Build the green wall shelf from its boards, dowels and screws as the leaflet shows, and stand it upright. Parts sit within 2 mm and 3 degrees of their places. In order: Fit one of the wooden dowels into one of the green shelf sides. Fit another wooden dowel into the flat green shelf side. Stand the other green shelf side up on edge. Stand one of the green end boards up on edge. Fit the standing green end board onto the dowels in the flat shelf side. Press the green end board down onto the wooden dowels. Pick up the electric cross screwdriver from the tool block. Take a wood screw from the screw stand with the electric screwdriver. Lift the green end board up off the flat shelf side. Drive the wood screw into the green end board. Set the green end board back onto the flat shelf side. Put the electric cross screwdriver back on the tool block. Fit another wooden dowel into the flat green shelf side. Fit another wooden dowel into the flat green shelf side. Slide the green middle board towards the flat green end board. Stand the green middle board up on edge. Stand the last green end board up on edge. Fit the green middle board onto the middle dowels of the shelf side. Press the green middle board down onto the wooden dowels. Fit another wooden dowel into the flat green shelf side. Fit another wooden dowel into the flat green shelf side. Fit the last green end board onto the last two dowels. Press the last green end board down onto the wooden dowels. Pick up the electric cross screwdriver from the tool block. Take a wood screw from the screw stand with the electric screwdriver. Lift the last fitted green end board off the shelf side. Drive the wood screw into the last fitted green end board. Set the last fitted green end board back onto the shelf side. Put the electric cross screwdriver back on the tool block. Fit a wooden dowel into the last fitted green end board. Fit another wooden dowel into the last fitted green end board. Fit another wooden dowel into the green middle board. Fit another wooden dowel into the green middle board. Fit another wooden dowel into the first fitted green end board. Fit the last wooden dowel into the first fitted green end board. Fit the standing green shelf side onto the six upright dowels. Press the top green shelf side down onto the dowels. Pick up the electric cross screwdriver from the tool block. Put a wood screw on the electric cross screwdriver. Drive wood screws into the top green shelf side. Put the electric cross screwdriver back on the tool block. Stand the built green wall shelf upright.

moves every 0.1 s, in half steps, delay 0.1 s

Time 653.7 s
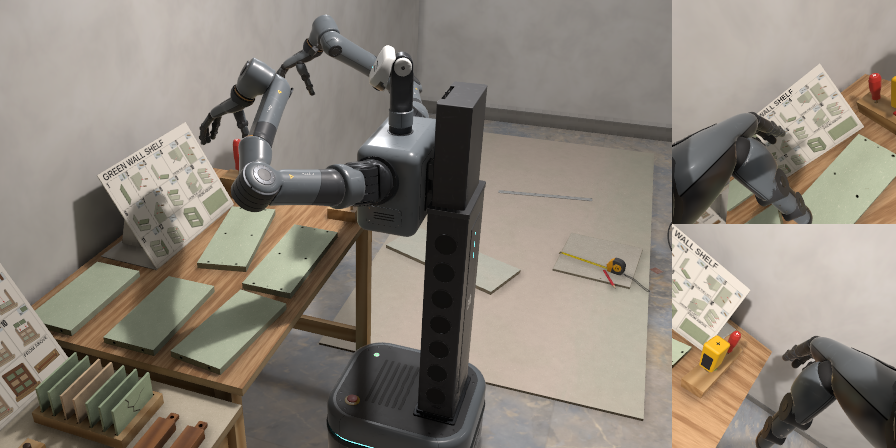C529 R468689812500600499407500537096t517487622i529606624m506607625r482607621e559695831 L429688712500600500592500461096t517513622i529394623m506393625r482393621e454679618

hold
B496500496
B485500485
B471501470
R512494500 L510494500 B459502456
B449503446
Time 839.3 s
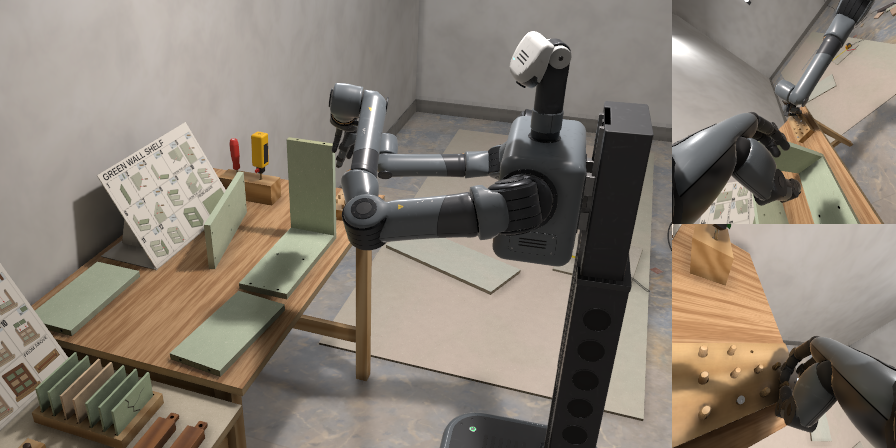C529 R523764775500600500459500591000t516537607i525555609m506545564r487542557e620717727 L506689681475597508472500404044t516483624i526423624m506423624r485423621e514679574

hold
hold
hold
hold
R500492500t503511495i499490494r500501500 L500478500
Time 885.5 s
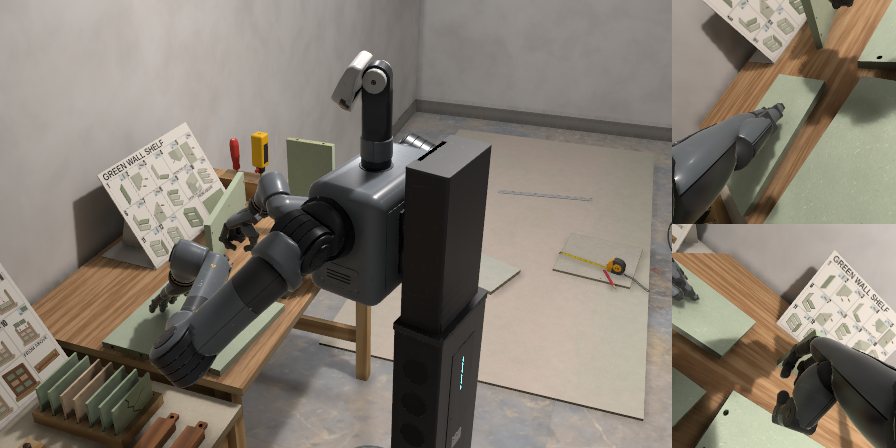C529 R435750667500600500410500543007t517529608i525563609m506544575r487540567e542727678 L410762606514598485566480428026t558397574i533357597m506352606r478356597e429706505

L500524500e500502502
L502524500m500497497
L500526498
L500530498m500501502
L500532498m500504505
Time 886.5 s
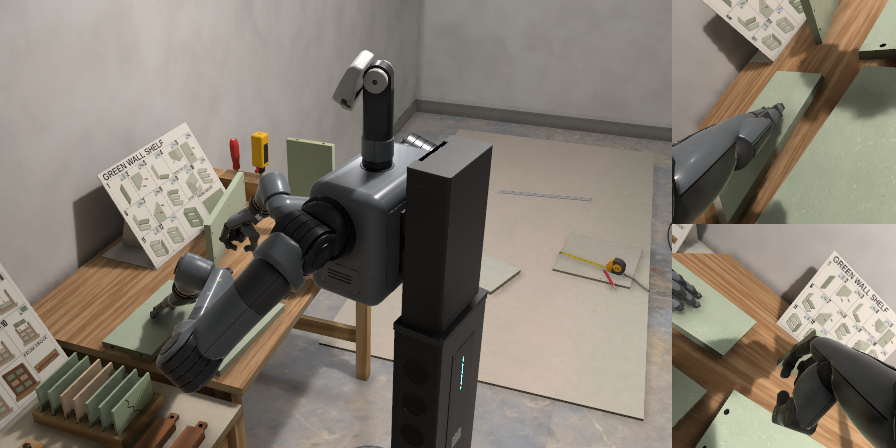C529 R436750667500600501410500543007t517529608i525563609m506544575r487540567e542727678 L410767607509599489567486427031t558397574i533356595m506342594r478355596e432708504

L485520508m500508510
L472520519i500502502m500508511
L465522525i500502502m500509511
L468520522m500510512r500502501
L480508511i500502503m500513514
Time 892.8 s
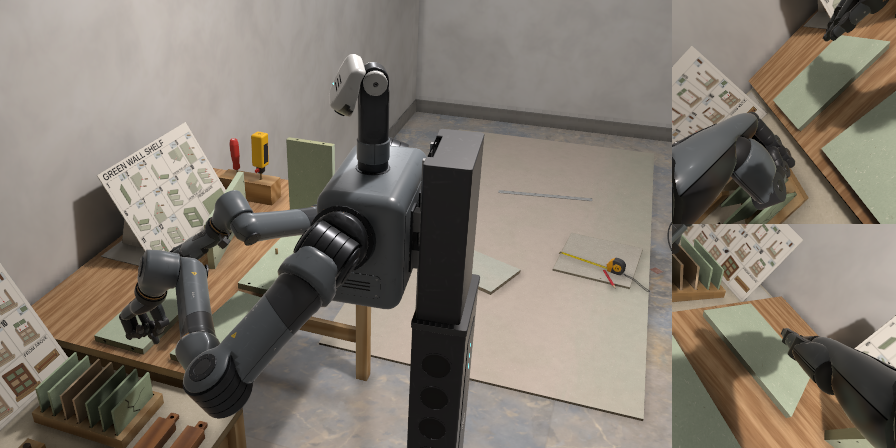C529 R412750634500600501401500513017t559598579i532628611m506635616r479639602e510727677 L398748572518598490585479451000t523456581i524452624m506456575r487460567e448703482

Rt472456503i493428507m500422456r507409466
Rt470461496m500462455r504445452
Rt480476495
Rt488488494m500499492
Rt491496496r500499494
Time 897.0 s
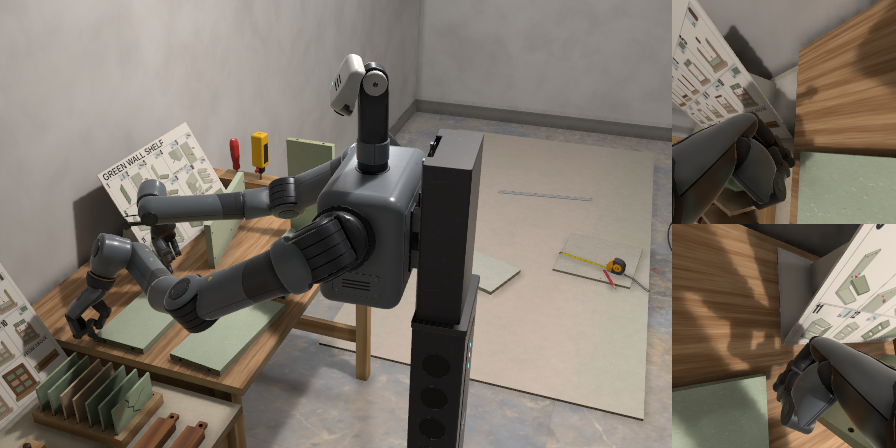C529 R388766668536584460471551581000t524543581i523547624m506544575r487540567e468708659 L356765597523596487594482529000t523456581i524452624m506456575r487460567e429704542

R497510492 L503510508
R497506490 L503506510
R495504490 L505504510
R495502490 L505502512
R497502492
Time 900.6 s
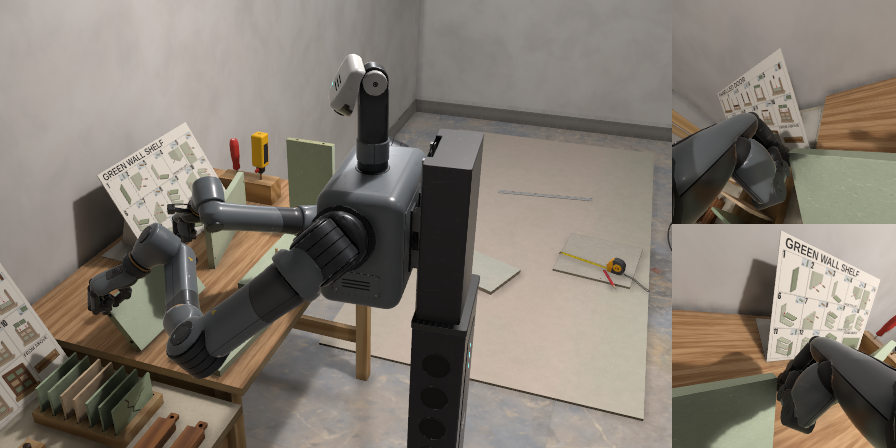C529 R398745661478596486454503589000t524543581i524548624m506544575r487540567e502729670 L368743594481598504594517529000t523456581i524451624m506456575r487460567e434711515

R521486479507498516500 L530486500505502510500i499511495
R523488480507498516500 L530488500505502510500i499513495
R523490480505498518500i500496498 L530490500505502510500i499511495
R523492480505498518500i500497498 L532490500505502510500e509502479
R526492478505498516500i500497498 L532492498505502508500
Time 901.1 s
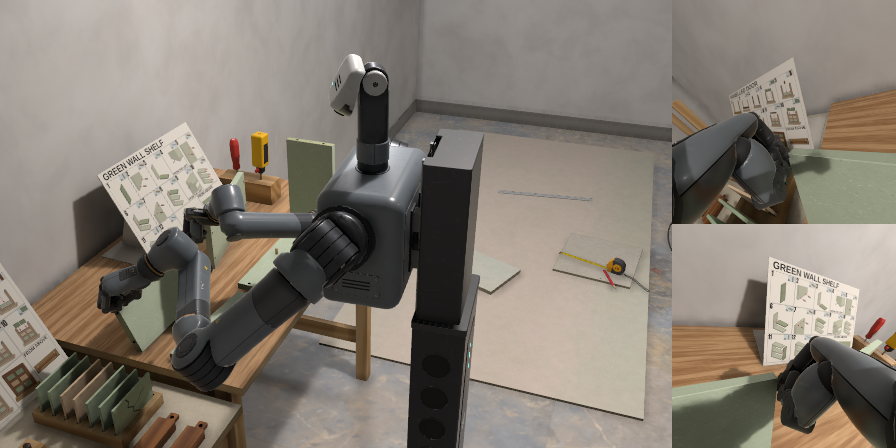C529 R404742659463593492455489589000t524543581i524549624m506544575r487540567e512731672 L374741591471595508592525531000t523456581i524452624m506456575r487460567e438713508

R526494478505498516500i500497498 L532494498505504508500i499511495
R526496478505496516500 L532494498505504510500i499510496
R525498480505496516500i500497498 L532496500505502510500
R525500480505498516500i500497498 L532498500505502510500i499512495
R523502480503498514500i500497498 L532500500505502508500i499512495
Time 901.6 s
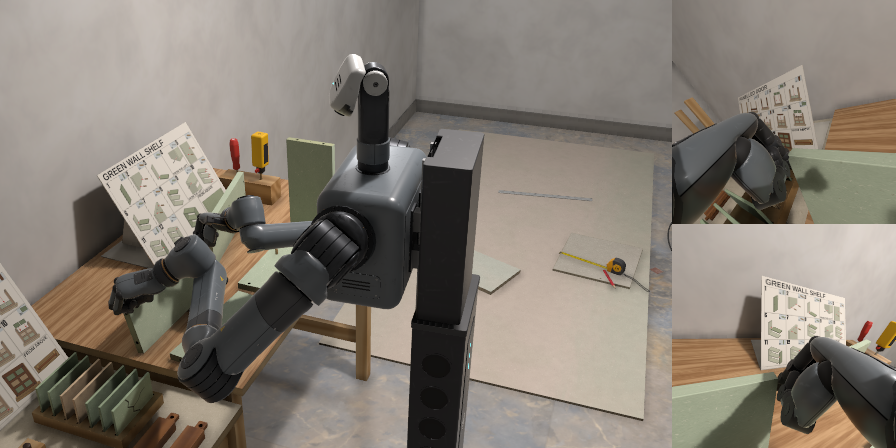C529 R411741656451587498457478587000t524543581i524549624m506544575r487540567e523732673 L380739588462592512589533531000t523456581i524452624m506456575r487460567e442714502

R524502478501498510500i500497498 L532500500506502506500
R524502478502498506500e522500503 L532500500
R521500479 L530500500
R511500485 L520500503
R503500488 Li499512495
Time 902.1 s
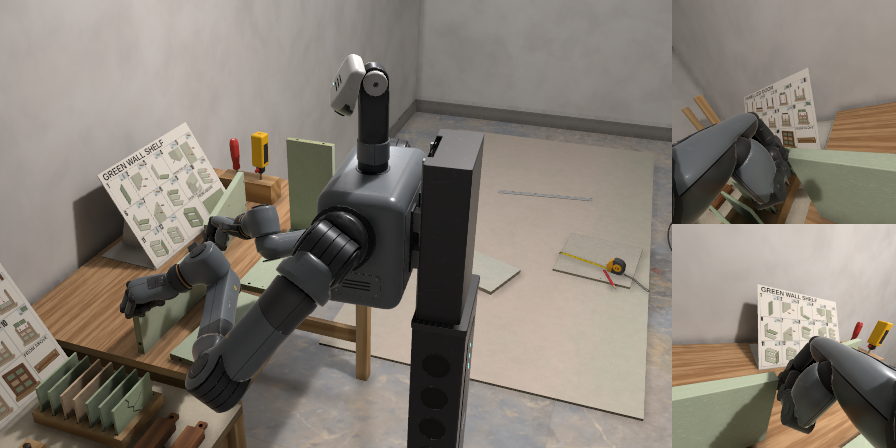C529 R416741653446584500458474587000t524543581i524550625m506544575r487540567e529733673 L386740586459590514588535532000t523456581i524452624m506456575r487460567e445715499

hold
hold
R493498489498496496500i500496498 L501502510500504496500
R491496491498496494500i500496498 L497504508501504492500
R494498496498498496500i500496498 L496504502e494492498
R500498502i500496498 L496502494
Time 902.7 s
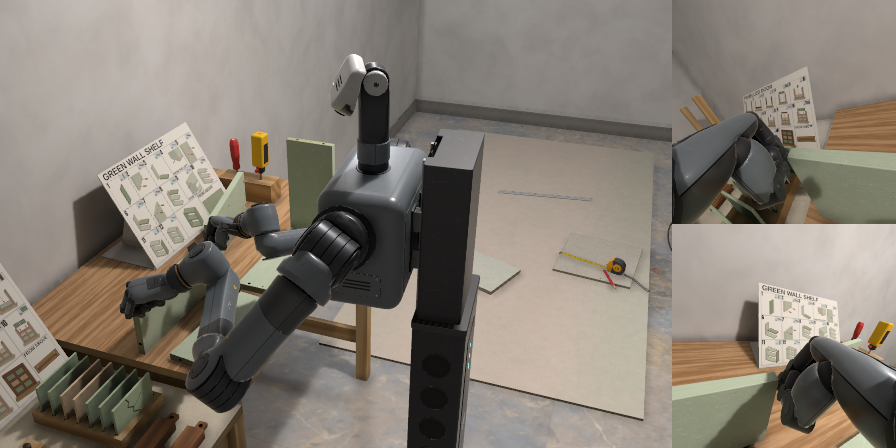C529 R416741654449586499457475587000t524544581i524550625m506544575r487540567e527733673 L385740586462592514589532532000t523456581i523453624m506456575r487460567e444715498

R503494508i500496498 L497498488
R507492514i500498499 L495494482500500498500
R511486521 L494490474500500496500i500504498
R510482525 L494492468501500490500i500499501
R507488516 L502506464503502480500i500496501
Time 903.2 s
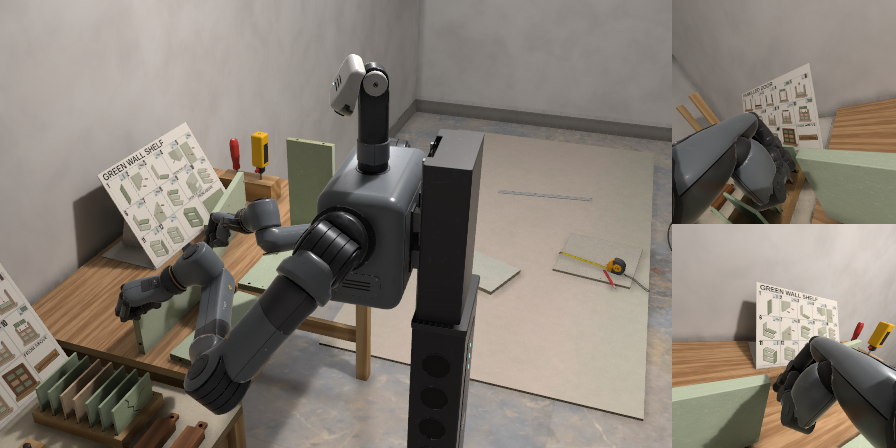C529 R417739657449586498457476587000t524543581i523546623m506544575r487540567e530731675 L384739581465593515590529531000t523457581i523458622m506456575r487460567e446712493

Ri500501500 L510522465506502470500
L516530465504504466500i500498501e516484467
L516530467504504466500
L516528467504502468500
L514526471506502470500
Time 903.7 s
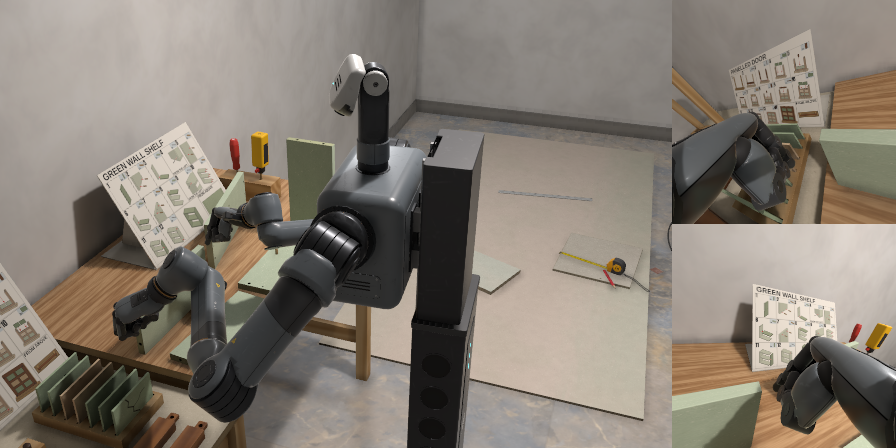C529 R418738659449586498457476587000t524543581i523547624m506544575r487540567e531731675 L388745572492598519596502529000t523457581i523453624m506456575r487460567e450709485

L512520477504502476500
L507514482503502482500
L505508490501502490500i500501500
hold
hold
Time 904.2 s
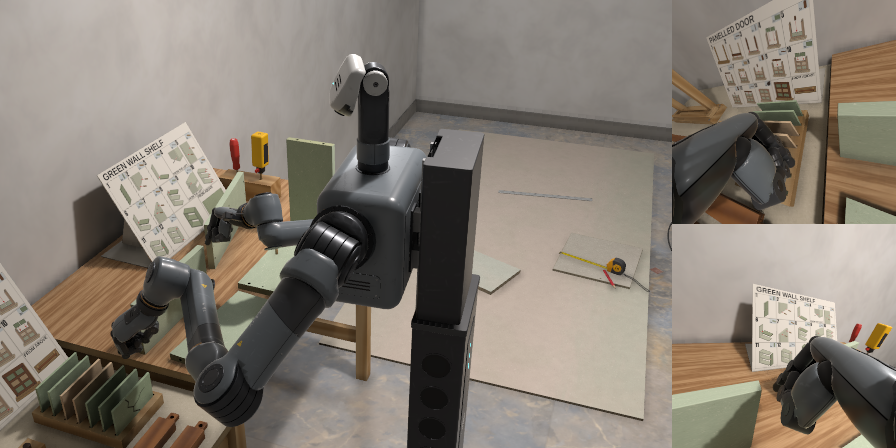C529 R418738659449586499457476587000t524543581i523547624m506544575r487540567e531731675 L391750567509597521595485527000t523456581i524453624m506456575r487460567e452707482

hold
B499500499
B491500495
B476500487
B461501479
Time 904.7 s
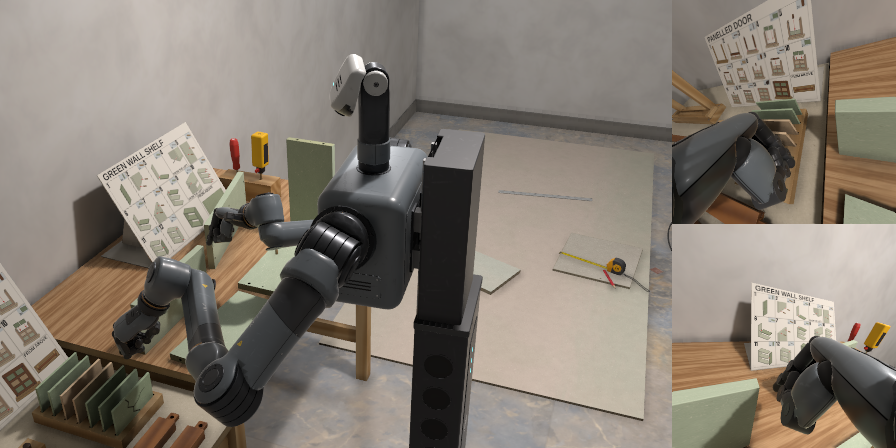C529 R422739659450586499458476587000t524543581i523547624m506544575r487540567e536731674 L394750568510597520596485525000t523456581i523453624m506456575r487460567e455707482

R512492499 L510492501 B451501474
B449501473
B454501476
B466501482
L494504500 B482500492
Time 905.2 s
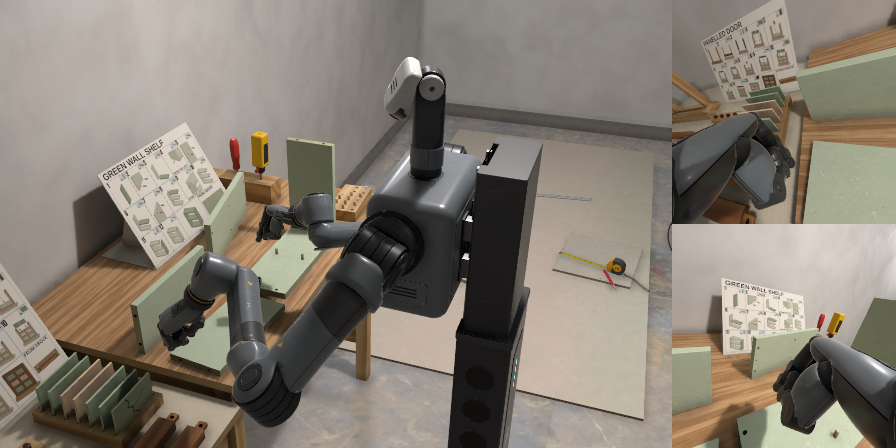C529 R455737660449586504466476591000t524543581i523547624m506544575r487540567e568731665 L418749572511597520598486516000t523456581i523453624m506456575r487460567e469708481

hold
R492504502500500498500
L496504500
hold
hold
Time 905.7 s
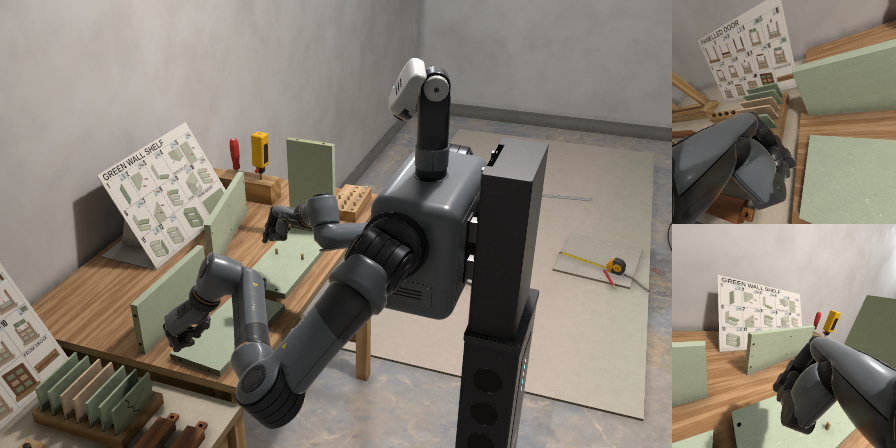C529 R455738660449586504466476591000t524543581i523547624m506544575r487540567e569731664 L418750572511597520598486517000t523456581i523453624m506456575r487460567e470707480

hold
hold
hold
hold
R494510494498500494500 L484510509
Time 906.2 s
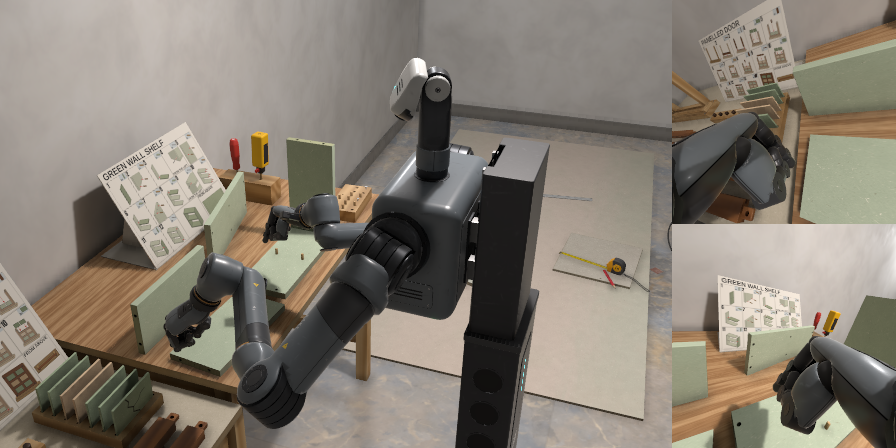C529 R455738660449586504466476591000t524543581i523547624m506544575r487540567e569731664 L418750572511597520598486517000t523456581i523453624m506456575r487460567e470707480

R485522487495502484500 L465522517
R475536481495502476500 L449532524
R469544477493502470500 L441536528
R467550475493502466500 L449532524
R467552473491504466500 L463524520
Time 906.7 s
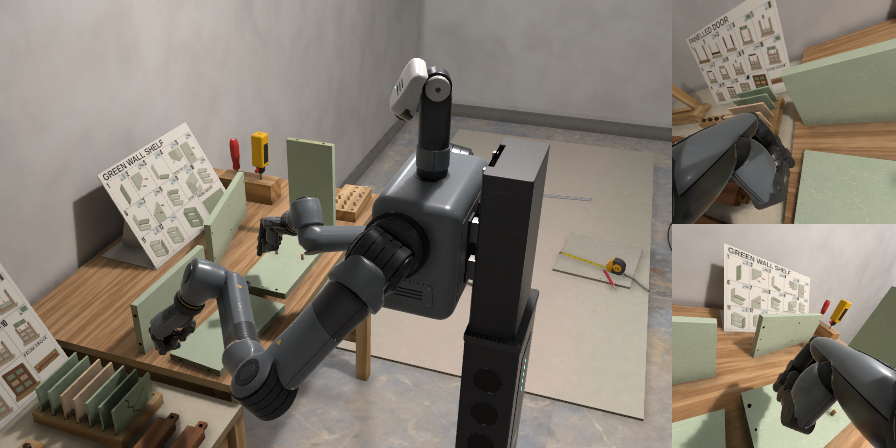C529 R449748655470595499464489592000t524543581i523547624m506544575r487540567e554733660 L406757578512597519598485516000t523456581i523453624m506456575r487460567e465711490

R467548473491504466500e427498477 L480512511
R469544473493502470500 L494504502
R475536479495502476500
R485526487495502482500
R492512494
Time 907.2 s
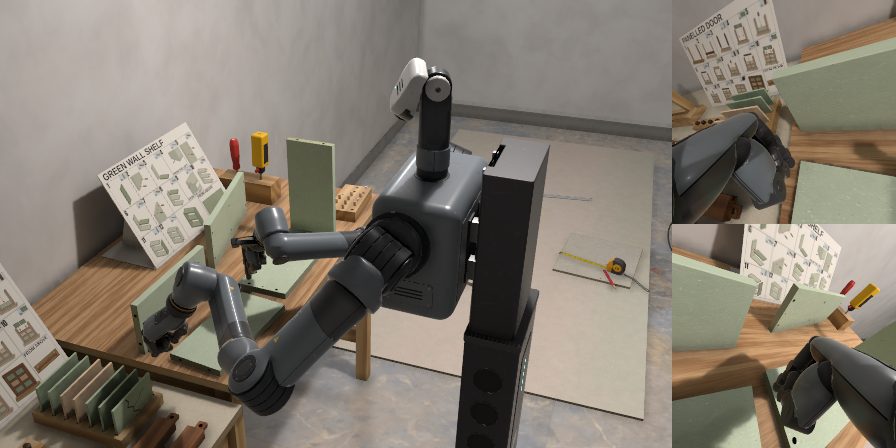C529 R443759648494600493465505594000t524543581i523547624m506544575r487540567e538733654 L403759579511597520598485516000t523456581i523453624m506456575r487460567e465712492

hold
R500500500500500500500
hold
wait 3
R498500500
hold
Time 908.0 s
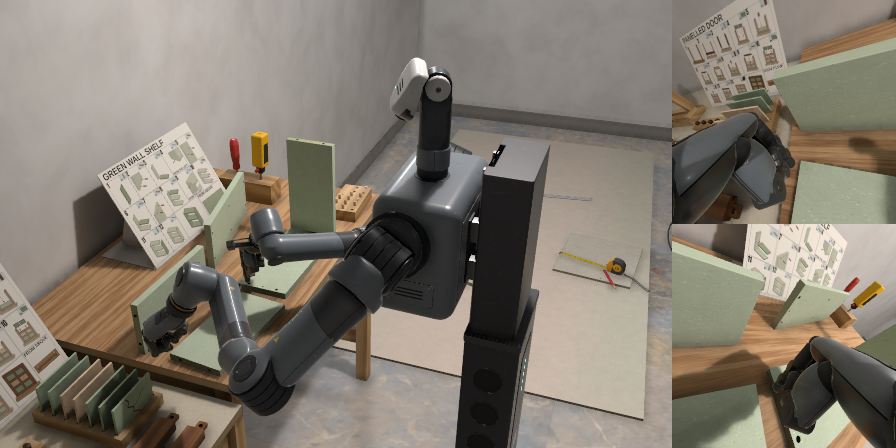C529 R442760648495600492465506594000t524543581i523547624m506544575r487540567e538732654 L404759580511597520598486516000t523456581i523453624m506456575r487460567e465712492

hold
hold
R500514494500496500500 L502512492500498500500
R500526490500494500500 L503524486500496500500
R500530492500496500500 L506530488500496500500
R498526494 L504528494
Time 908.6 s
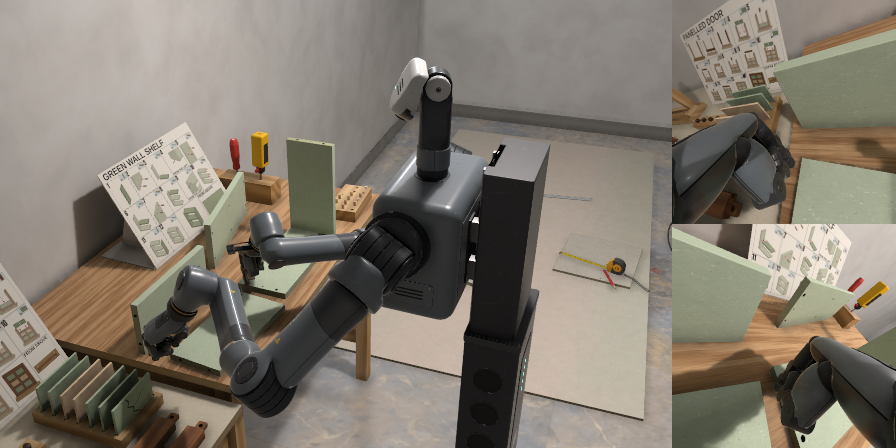C529 R442763647496600492463506593000t524543581i523547624m506544575r487540567e538733653 L404762578511597520597486518000t523456581i523453624m506456575r487460567e466713491

R498522496500498500500 L502522500e502502500
R498518496 L502516504e498500502
R498512494 L502510508
R496506490 L506506510
R496502488 L506502512
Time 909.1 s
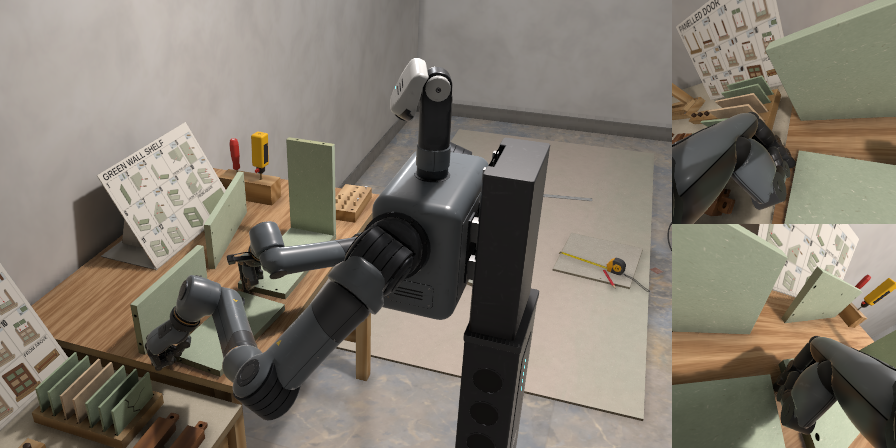C529 R441768645496600492462506592000t524543581i523547624m506544575r487540567e538734652 L405767578511597520597485519000t523456581i523453624m506456575r487460567e466714492

R496502490 L506504512
R496502492
hold
hold
R498498494500500502500 L502500508502500500500i500502499
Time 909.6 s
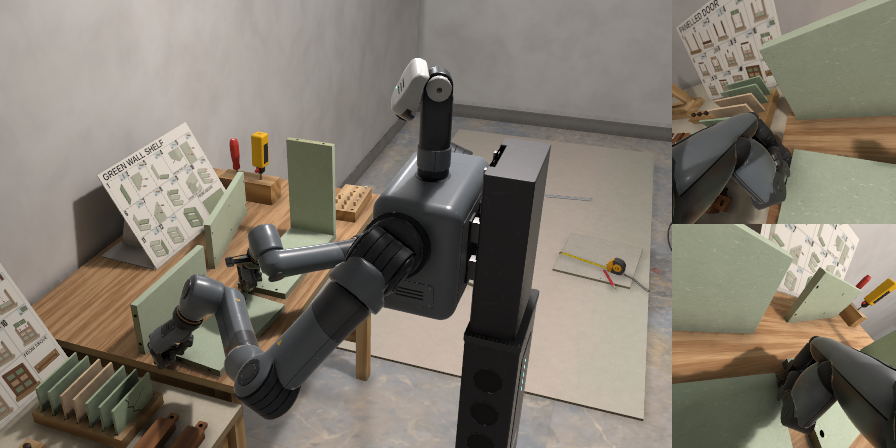C529 R441769644496600493462505592000t524543581i524548624m506544575r487540567e538734652 L405767579510598520597486519000t523456581i524452624m506456575r487460567e466714493

R498496492500500504500 L504498508502500502500i500503499
R498492492500498506500 L504494508504500504500i500503499
R498488492502498506500 L506490506504502506500i500503499
R500484492502498508500i500498499 L506486506504502508500i500505498
R502482492502498510500 L508484504506502508500i499506498
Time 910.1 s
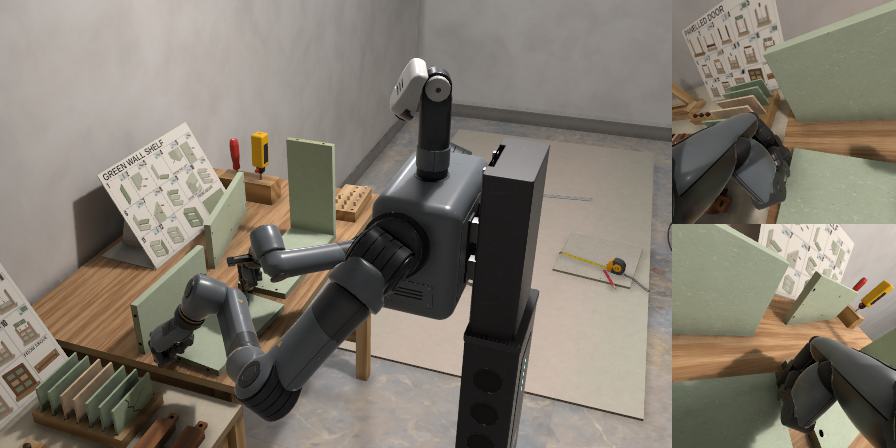C529 R441767644492600495462502593000t524543581i524549624m506544575r487540567e539734652 L406766579506597522598490519000t523456581i524450625m506456575r487460567e468714491

R504482492504500512500i500497499 L510482504506500510500
R504480490504500512500e508498510 L510480506506500510500i500505498
R502478490504498512500 L508480506506502510500i499507498
R502478492504498512500 L508480506508502512500
R500476494507498514500 L506478508509502514500
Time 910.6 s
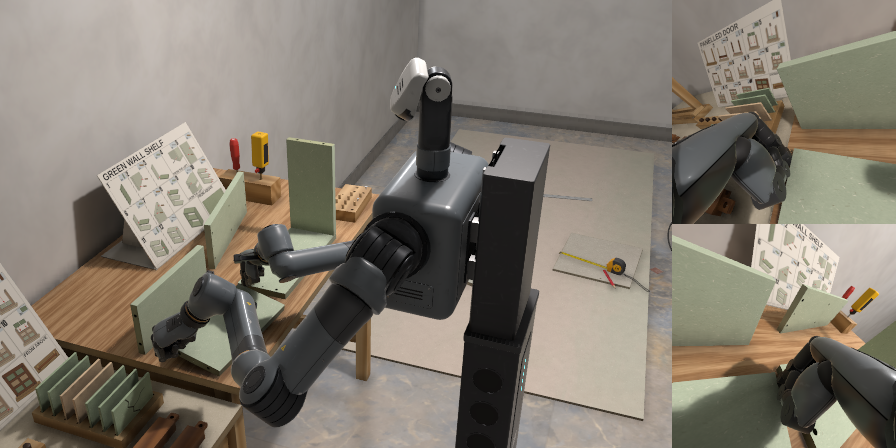C529 R442762644482598500462493592000t524544581i524550625m506544575r487540567e542734654 L406761579497596527598498519000t523456581i524451625m506456575r487460567e470714487

R496474494507498516500i500496498 L502474508509502516500i499508497
R494474494507498516500 L500474510509502516500
R496474494507498518500i500495498 L500474510511502516500
R496474494507498518500i499494497 L502474510511502516500i499507497
R496474492507498518500 L504474508509502516500
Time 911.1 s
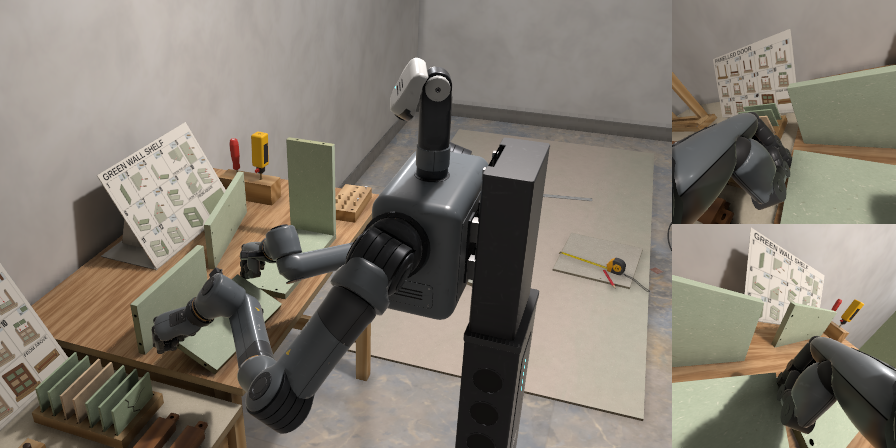C529 R441756644469595507464481591000t524543581i524549624m506544575r487540567e545734656 L405755579484593534598510520000t523456581i524452624m506456575r487460567e473715484

R498476492507498516500 L506476508509502516500e508498490
R500478492507498516500 L506478508511502516500i499508497
R500478490507498518500i500494497 L506478508511502516500i499509496
R500478490507498518500 L508478508509502516500
R502478490507498516500 L508480508509502516500
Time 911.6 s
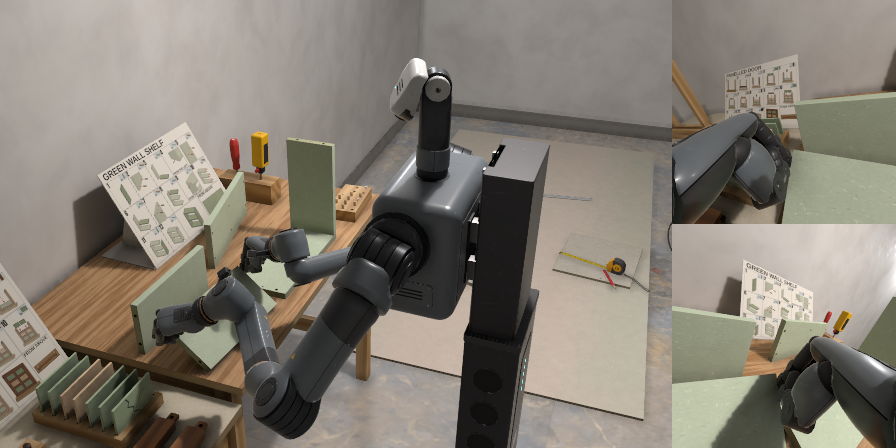C529 R440750644456589514467470590000t524543581i524548624m506544575r487540567e548734657 L405749579471587540595523521000t523456581i523453624m506456575r487460567e476715481

R502480490507498516500 L510480510511504516500i499509496
R502482488507498518500i500495497 L510482508511504516500i499510496
R502482488507498518500i500495498e506496510 L512482508511502516500
R505484486507498518500i500496498 L514484505511502516500i499509496
R507486486507498518500i500496498 L516486505509502516500
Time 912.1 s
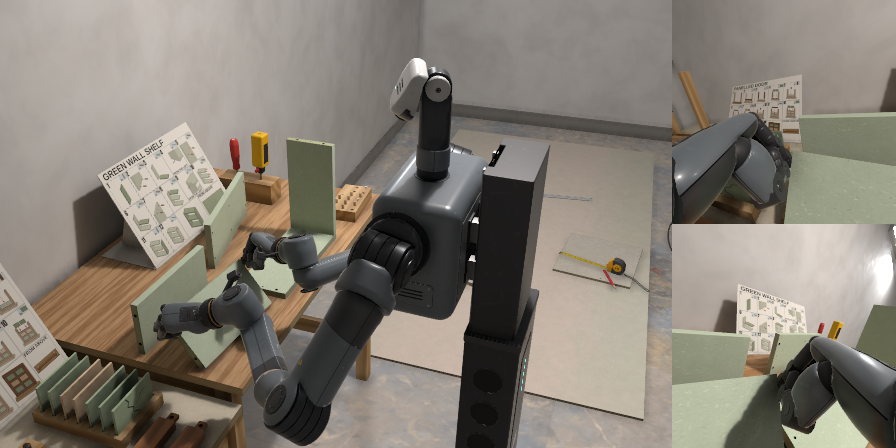C529 R441746644444580521473459587000t524543581i524548624m506544575r487540567e551733659 L406745579459578546591534523000t523456581i523453624m506456575r487460567e481716478

R513486483507498516500 L522486503509502516500
R519486479507498516500i500496498 L528486501511504516500i499508497
R521488477507496518500i500496498 L530488499511504516500
R523490477507496518500i500497498 L532490499509504516500e523500485
R523492477507498516500i500497498 L532492499509502516500e523500487
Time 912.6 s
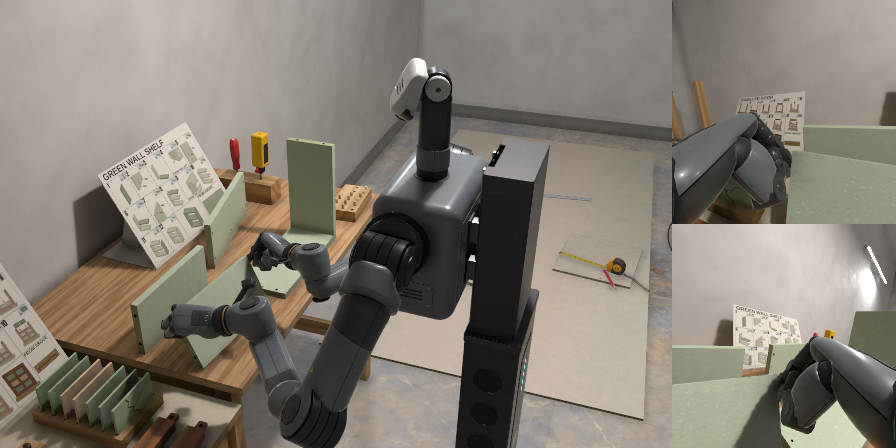C529 R447743641433570526479449583000t524543581i524549624m506544575r487540567e556733660 L411742576449568552586545526000t523457581i524452624m506456575r487460567e488717474

R521494479507498516500 L532494499509502516500i499508497
R521496479507498518500 L532496499511504516500
R523496477507498518500 L534496499511504516500
R523496477509496516500 L532496497509504516500i499509496
R523498477509496516500 L532498497509504516500i499510496
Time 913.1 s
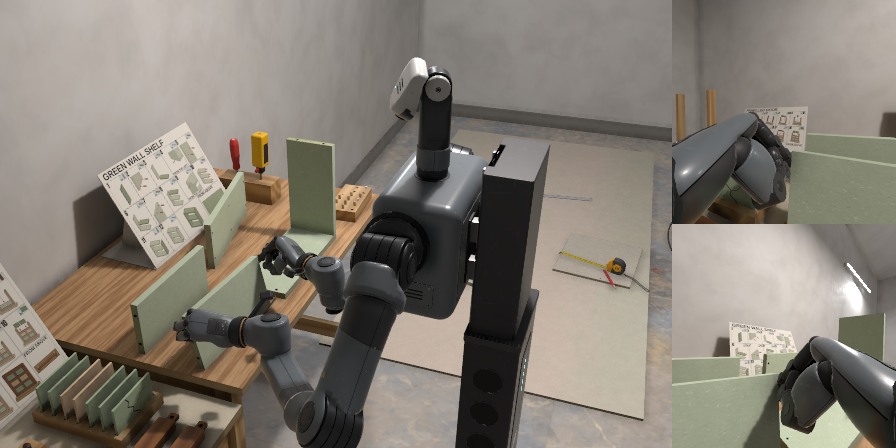C529 R453742638424557531487440579000t524543581i524550625m506544575r487540567e561733661 L417740573440556557578555530000t523456581i524452624m506456575r487460567e495716470

R523500477507498514500e506500502 L532500499509502514500
R523500477504498512500 L532500499506502510500
R523498477 L532500499504504506500
R519498479 L530498499i499510496
R511498484 L520496503i499511495
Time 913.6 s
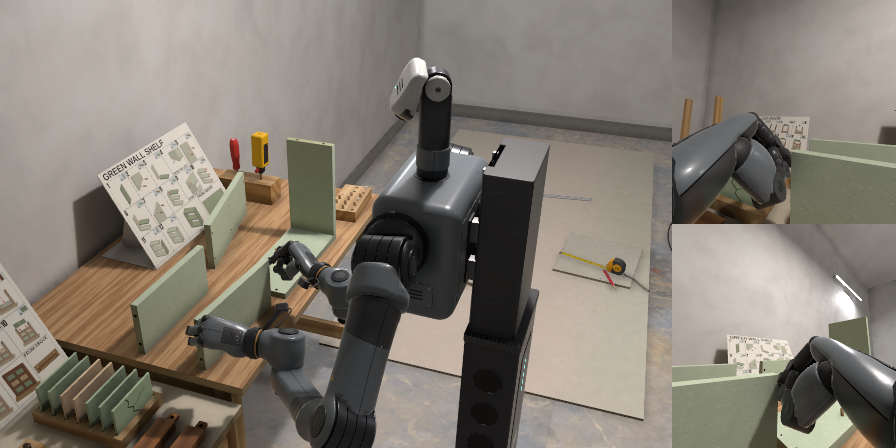C529 R459742635420550533492436577000t524543581i524550625m506544575r487540567e564733661 L424741569436548559574559532000t523456581i524452624m506456575r487460567e500715467

L512498508
hold
hold
R494498492498496498500 L501496514498502496500i499511495
R490498494494496494500 L497496516496502492500i499512495
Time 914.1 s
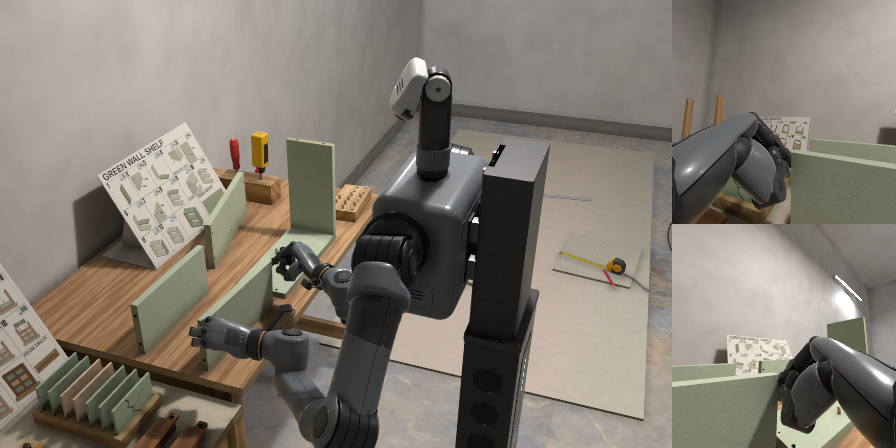C529 R460742635420551533492437577000t524544581i524550625m506544575r487540567e564733661 L424741569436550559574559532000t523456581i523453624m506456575r487460567e500715467

R490498496494498492500 L497496514496502492500
R494498498496498494500i500495497 L498496510496504494500i499511495
R498498502 L498498502
R502498506i500495497 L498498496
R506498512i500496498 L496496490
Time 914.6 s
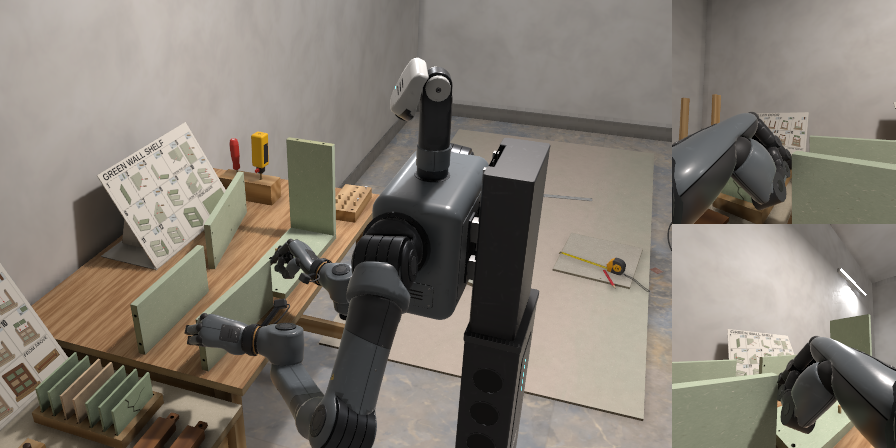C529 R459742636422555530489440579000t524543581i524547624m506544575r487540567e565733662 L422740569439554558577556529000t523457581i523457622m506456575r487460567e499714466

R509494516 L493492486i500506497
R511486522i500499500 L489486478i500501500
R511484524i500501500 L489484476i500495502e495472482
R507488516 L493488484i500494503e494480488
hold
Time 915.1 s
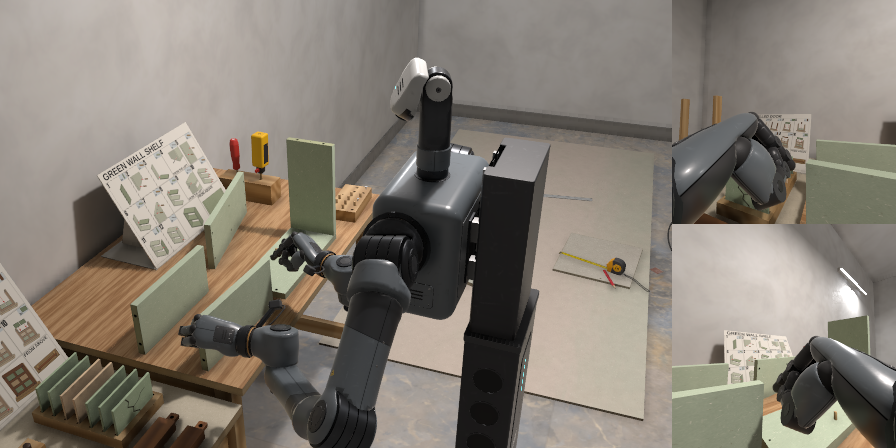C529 R462739641422555530488440579000t524543581i523546624m506544575r487540567e569730665 L420737565439554558577556529000t523456581i523455623m506456575r487460567e498708462

Ri500502501
hold
R502500500i500501500
Rt500501500
Rt499501508i501508503m500500504r500500501
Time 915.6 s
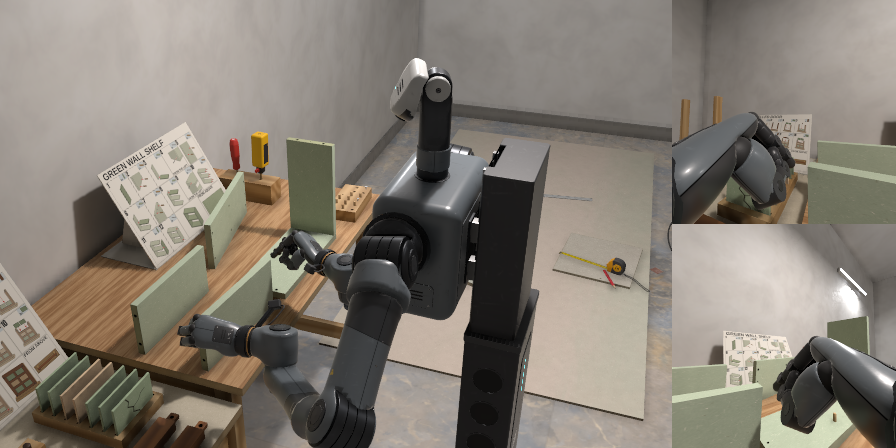C529 R462739641422555530489440579000t524543581i523547624m506544575r487540567e569730665 L420737565439554558577556529000t523456581i523453624m506456575r487460567e498708462

Rt497492528i503528505m500505522r500499513
Rt495468542i504543503m500529543r500509537
Rt494449534i505549498m500552543r497544552
Rt496453516i504537495m500553527r495561541 L500500500
Rt498470500m500538508r495555518
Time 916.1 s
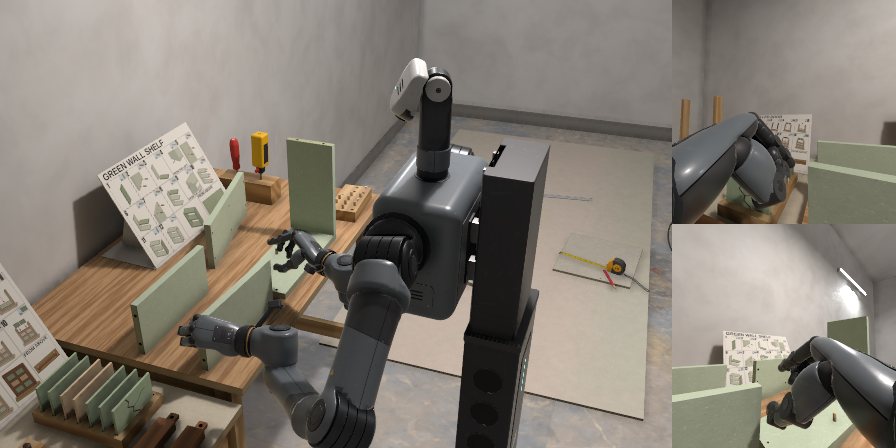C529 R462739641422555530488440579077t518500625i528598626m506588624r485575621e569730665 L420737565439554558577556529000t523456581i523453624m506456575r487460567e498709462

Rt499487497m500519500
Rr499513498
hold
R502496498t500502501i500497501m500496500r500499499
R510478492500498498500t500508502i499491501m500490500r501491500e498494504
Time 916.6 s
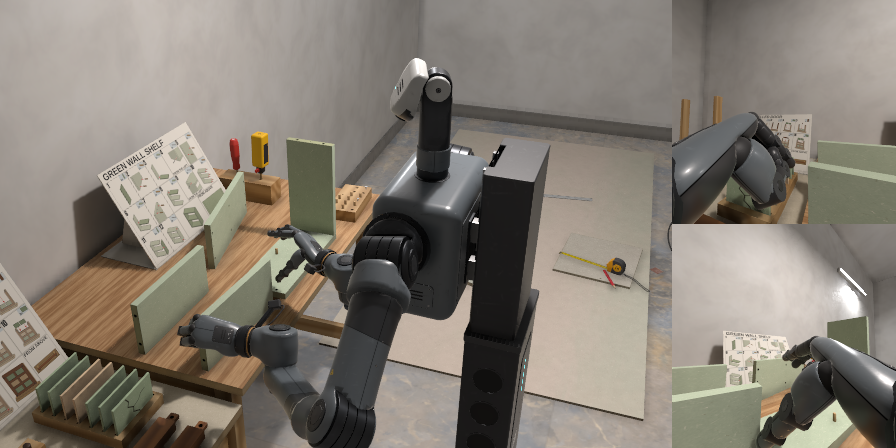C529 R462739641422555530489440579096t517487622i529605624m506606624r482606621e569730665 L420737565439554558577556529000t523456581i523453624m506456575r487460567e498709462

R517460481500498496500t500511502i499489501m500488500r501489500e500496504
R523442471498496496500t500511501i499488500m500488500r501489500e498500500
R517434465498492494500t500512500i499489500m500488500r501489500
R487440467498488488500t500510500i499489500m500488500r501489500
R453454468495484484500t500511500i500495500m500495500r500495500
